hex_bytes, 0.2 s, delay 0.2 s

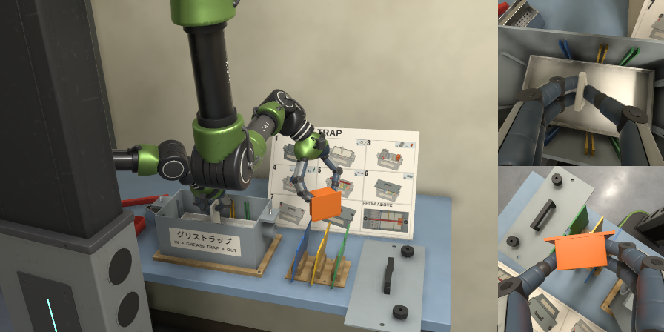R 141 620 1160, 15 87 -47, -94 -2 -35, 49, tips 0 -33 144, 12 33 146, -12 34 146. L -135 693 1252, 4 82 57, 96 13 -25, 1, tips 0 9 144, 12 -9 146, -12 -9 146. Base. Camera 831, -3 42 91, 100 6 0

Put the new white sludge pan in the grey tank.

800800800800800800BA78008008008008008008008008007D281483F800800800FFF800800800800800800800800800800800800
